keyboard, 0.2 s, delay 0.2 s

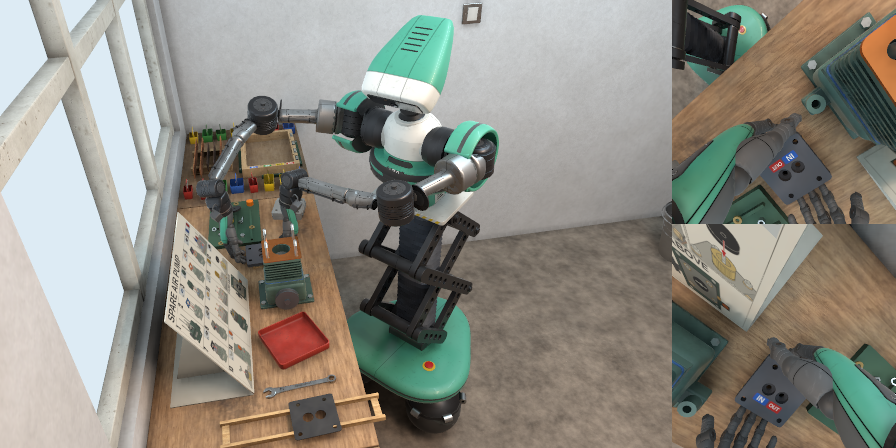R -288 991 1372, 79 59 15, -58 80 -10, 9, tips 69 88 86, 29 109 120, 5 113 127, -18 110 121, -41 93 105. L -240 991 1378, -79 59 -15, -58 -81 -10, 8, tips 69 -88 87, 29 -109 119, 6 -112 128, -18 -109 121, -42 -93 104. Base. Camera 1057, -2 56 83, 100 4 0

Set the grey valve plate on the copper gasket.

R> d3 r1 z2 middle 1 1 0 ring 0 -1 0 L> a3 z3 middle 0 -1 0
